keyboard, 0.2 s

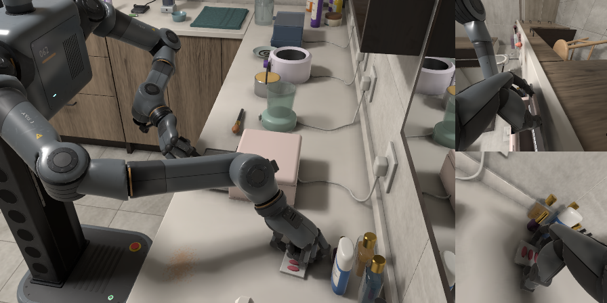R 140 682 558, 0 100 0, 86 0 -51, 29, tips 17 16 110, 27 78 111, 6 44 74, -13 40 66. L -99 657 857, 77 61 -17, 12 12 99, 27, tips 16 -16 123, 26 -75 125, 6 -45 63, -14 -43 56. Camera 1524, -1 59 81, 100 1 0

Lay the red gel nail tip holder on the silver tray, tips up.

R> x15 thumb 1 3 -1 index 0 -3 -1 middle 0 0 -1 ring 0 0 -1 L> x16
